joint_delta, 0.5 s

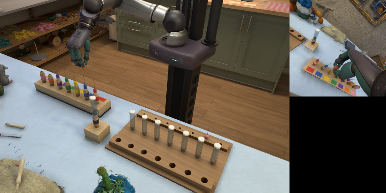R joints 74 77 104 105 -90 64 26, 558 -103 208, 3 2 -100, 99 17 3, 5, tips 16 34 124, 23 55 125, 6 54 125, -10 43 56, -22 41 51. Torso joints 761. Base. Camera 1062 639 666, -63 -52 -58, -64 77 1

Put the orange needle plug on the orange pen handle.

R517542522294565527251495t501512497i499492497m500494497r500500500l501499500 B500500500
